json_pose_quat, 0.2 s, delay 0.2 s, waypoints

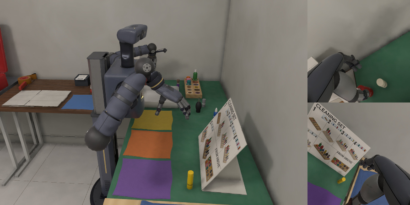R 299 -419 356, 0 0 -100, 100 0 0, 96, tips 15 -12 123, 21 106 124, 4 106 125, -13 107 122, -28 104 102. L 141 673 172, 1 0 -100, 9 -100 0, 56, tips 15 -11 125, 24 -82 125, 7 -83 125, -10 -40 66, -21 -39 59. Base. Camera 299 -1293 842, -7 89 -45, 100 8 -1
{"right": {"position": [0.299, -0.419, 0.356], "rotation": [0.001, -0.707, -0.707, 0.000], "gripper": 0.096, "thumb": [0.015, -0.012, 0.123], "index": [0.021, 0.106, 0.124], "middle": [0.004, 0.106, 0.125], "ring": [-0.013, 0.107, 0.122], "little": [-0.028, 0.104, 0.102]}, "left": {"position": [0.141, 0.673, 0.172], "rotation": [0.001, -0.999, -0.045, -0.007], "gripper": 0.056, "thumb": [0.015, -0.011, 0.125], "index": [0.024, -0.082, 0.125], "middle": [0.007, -0.083, 0.125], "ring": [-0.010, -0.040, 0.066], "little": [-0.021, -0.039, 0.059]}, "base": [0.000, 0.000, 0.000]}

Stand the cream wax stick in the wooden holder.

{"left": {"position": [0.089, 0.670, 0.159], "rotation": [-0.001, -0.994, -0.108, -0.001], "gripper": 0.057, "ring": [-0.010, -0.040, 0.065]}}
